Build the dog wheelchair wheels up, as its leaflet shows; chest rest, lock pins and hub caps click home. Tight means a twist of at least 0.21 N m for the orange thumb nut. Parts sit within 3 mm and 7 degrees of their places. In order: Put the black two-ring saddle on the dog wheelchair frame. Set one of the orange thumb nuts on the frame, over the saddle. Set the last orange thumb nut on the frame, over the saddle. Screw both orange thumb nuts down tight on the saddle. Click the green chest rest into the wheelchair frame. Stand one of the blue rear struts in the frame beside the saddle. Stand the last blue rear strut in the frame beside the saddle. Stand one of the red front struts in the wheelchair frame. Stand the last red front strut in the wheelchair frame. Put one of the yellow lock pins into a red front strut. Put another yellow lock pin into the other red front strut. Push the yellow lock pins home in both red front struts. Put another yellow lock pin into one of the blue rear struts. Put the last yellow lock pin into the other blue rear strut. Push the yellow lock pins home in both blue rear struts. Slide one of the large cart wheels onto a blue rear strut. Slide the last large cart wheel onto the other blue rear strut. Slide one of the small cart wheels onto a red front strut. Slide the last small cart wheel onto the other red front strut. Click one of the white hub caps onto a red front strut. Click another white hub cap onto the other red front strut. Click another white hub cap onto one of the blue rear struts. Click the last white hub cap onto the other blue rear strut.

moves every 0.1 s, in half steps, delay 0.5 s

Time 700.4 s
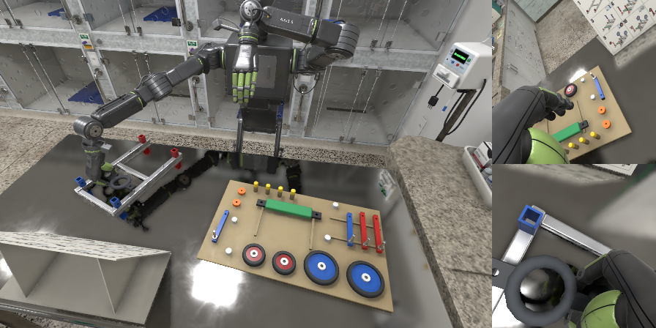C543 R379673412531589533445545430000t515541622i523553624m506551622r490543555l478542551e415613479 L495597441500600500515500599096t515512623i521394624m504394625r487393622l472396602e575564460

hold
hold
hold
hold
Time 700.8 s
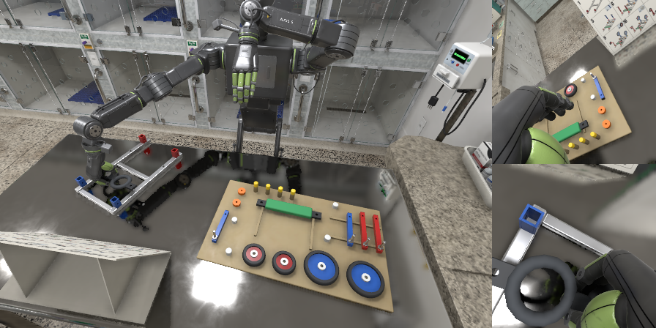C543 R379673413532588534445547431000t515541622i523553624m506551622r490543555l478542551e415613479 L495597441500600500515500599096t515512623i521394624m504394625r487393622l472396602e575564460

R504496509
R506496510503502499500
R506498510
R506496510
R505496512503502499500
hold
R505496507
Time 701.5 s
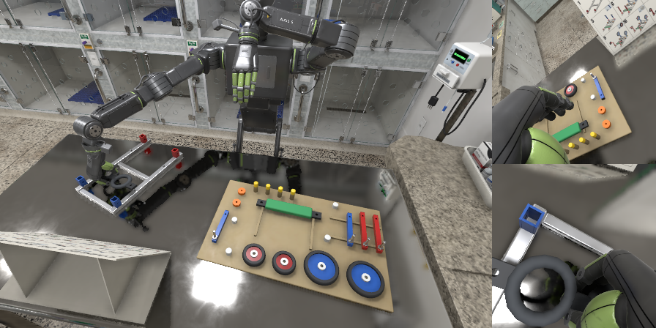C543 R379673413533588535445547431000t515541622i523553624m506551622r490543555l478542551e415613479 L495597441500600500515500599096t515512623i521394624m504394625r487393622l472396602e575564460

hold
hold
Rt505511496
hold
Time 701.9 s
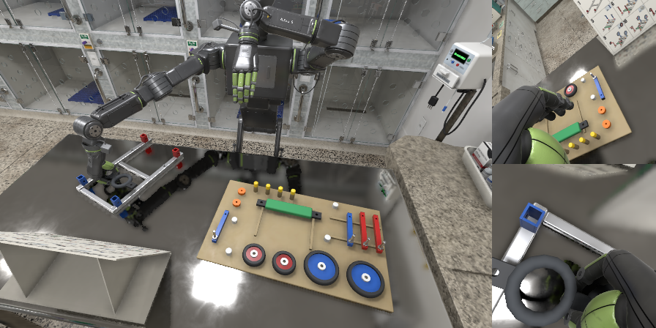C543 R379673414534587536445549433000t515541622i523553624m506551622r490543555l478542551e415613478 L495597441500600500515500599096t515512623i521394624m504394625r487393622l472396602e575564460

R507498508e494510504
R507498513503502499500e484512510
R504496513e487510507
hold
R506496510501502498500
R507498513504504497500e514490489
Re515488488
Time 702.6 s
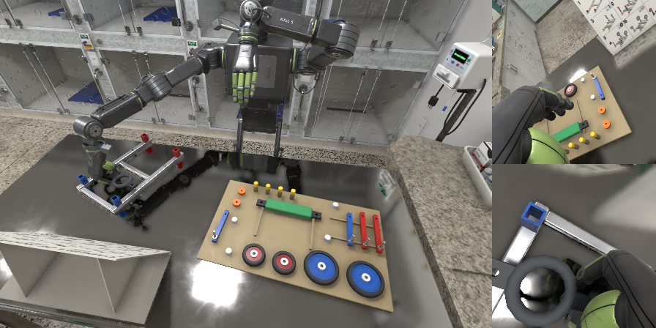C543 R379673415534586537445550434000t515541622i523553624m506551622r490543555l478542551e414614480 L495598441500600500515500599096t515512623i521394624m504394625r487393622l472396602e575564460

hold
hold
hold
hold
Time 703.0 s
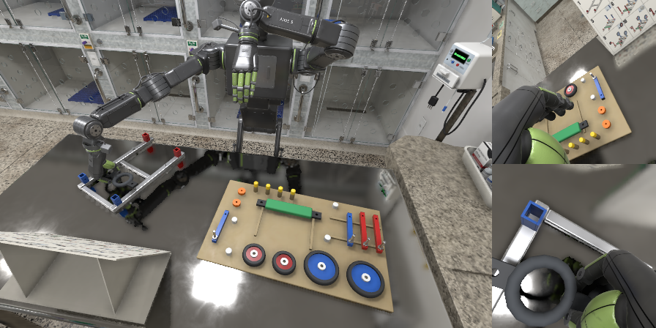C543 R379673416536585538444552435000t515541622i523553624m506551622r490543555l478542551e414614480 L495597441500600500515500599096t515512623i521394624m504394625r487393622l472396602e575565460

R504490505
R504484506e490504506
R504480509503502504500e479510519
R505484516507504508500e475516523
R506488519507506508500
R504494518507508508500
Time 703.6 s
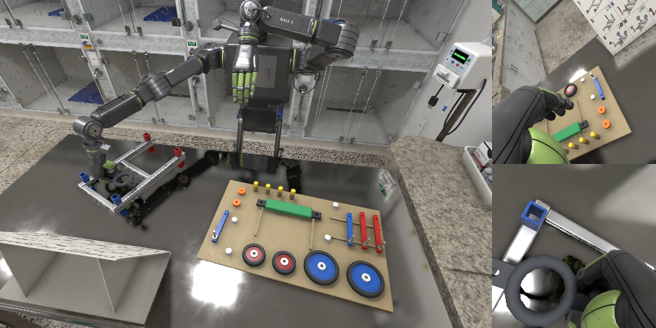C543 R380673416536585538444552435000t515541622i523553624m506551622r490543555l478542551e415613479 L495598441500600500515500599096t515512623i521394624m504394625r487393622l472396602e575564460

R505498512
hold
hold
hold
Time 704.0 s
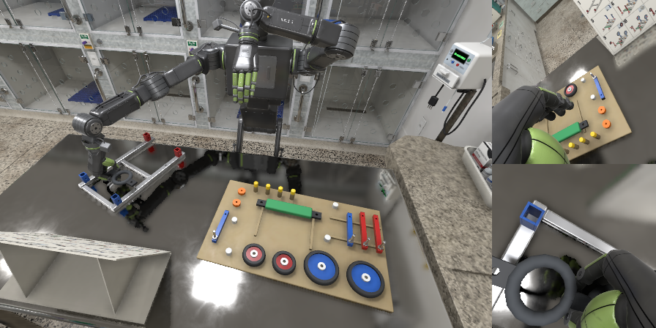C543 R380670418533585540440552439000t516541622i523553624m506551622r490543555l478542551e409616484 L495597441500600500515500599096t515512623i521394624m504394625r487393622l472396602e575565460

hold
R509496505 B501498500
R515496505 B502495500
R517496506 B502492500
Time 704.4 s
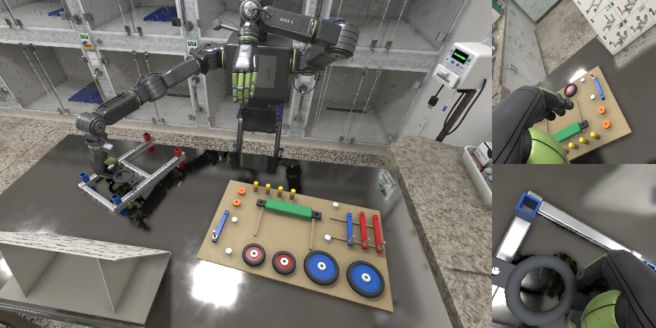C543 R380670419533585541438552441000t516541622i523553624m506551622r490543555l478542551e408617485 L495598441500600500515500599096t515512623i521394624m504394625r487393622l472396602e575565460

R519498507t503511496m500495497 B502490500
R523498507 B503488500
R529496506500500500500 B504487500
R530496506 B504487500
R533496506 B504486500
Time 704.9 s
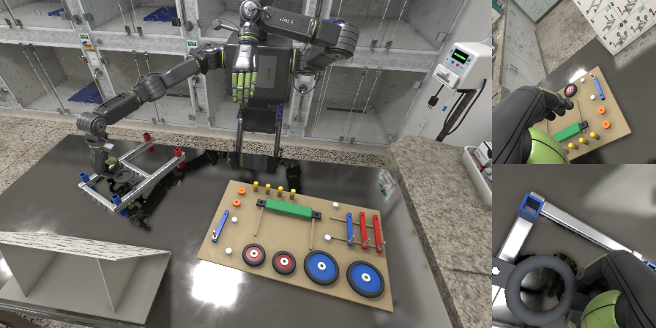C543 R381670419532585541438552441000t516541622i523553624m506551622r490543555l478542551e404619487 L493597440500600500515500599096t515512623i521394624m504394625r487393622l472396602e573565460

R532496507 B504486500
R528496507 B504487500
R526496506 B504488500
R527496505 B504489500
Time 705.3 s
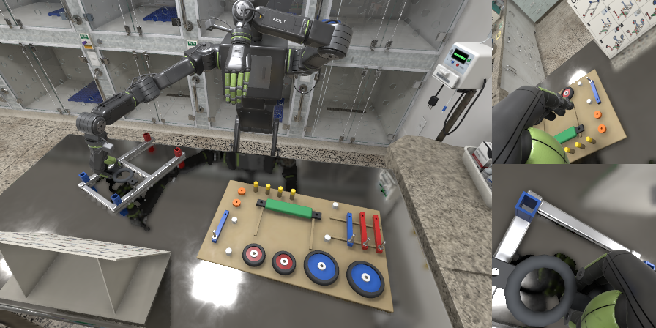C543 R380670419532585541438552441000t515541622i523553624m506550622r490543555l478542551e396622489 L488597440500600500515500599096t515512623i521394624m504394625r487393622l472396602e567565459

R522496505 B503491500
R516496504 B502493500
R512496504 B501495500
hold
